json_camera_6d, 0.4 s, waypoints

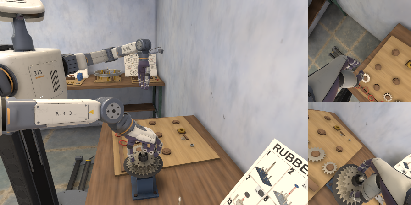R -36 179 618, 0 93 38, 91 -15 37, 64, tips 15 8 125, 23 86 125, 6 89 125, -11 42 56, -22 42 52. L -49 -113 1082, -2 93 -36, -2 -36 -93, 31, tips 24 -57 117, 21 -103 125, 4 -103 125, -12 -104 122, -28 -102 103. Base. Camera 526, 0 -93 -36
{"right": {"position": [-0.036, 0.179, 0.618], "rotation": [-0.405, -0.343, 0.847, 0.914, -0.155, 0.375], "gripper": 0.064, "thumb": [0.015, 0.008, 0.125], "index": [0.023, 0.086, 0.125], "middle": [0.006, 0.089, 0.125], "ring": [-0.011, 0.042, 0.056], "little": [-0.022, 0.042, 0.052]}, "left": {"position": [-0.049, -0.113, 1.082], "rotation": [0.999, 0.014, -0.032, -0.025, -0.363, -0.931], "gripper": 0.031, "thumb": [0.024, -0.057, 0.117], "index": [0.021, -0.103, 0.125], "middle": [0.004, -0.103, 0.125], "ring": [-0.012, -0.104, 0.122], "little": [-0.028, -0.102, 0.103]}, "base": [0.000, 0.000, 0.000]}

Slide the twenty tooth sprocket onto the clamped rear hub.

{"right": {"position": [-0.036, 0.182, 0.620], "rotation": [-0.405, -0.343, 0.848, 0.914, -0.156, 0.374], "gripper": 0.050, "thumb": [0.016, 0.017, 0.125], "index": [0.023, 0.084, 0.126], "middle": [0.006, 0.083, 0.125], "ring": [-0.011, 0.042, 0.058], "little": [-0.021, 0.041, 0.052]}, "left": {"position": [-0.049, -0.113, 1.082], "rotation": [0.999, 0.014, -0.032, -0.025, -0.363, -0.931], "gripper": 0.031, "thumb": [0.024, -0.057, 0.117], "index": [0.021, -0.103, 0.125], "middle": [0.004, -0.104, 0.126], "ring": [-0.013, -0.104, 0.122], "little": [-0.028, -0.102, 0.104]}, "base": [0.000, 0.000, 0.000]}
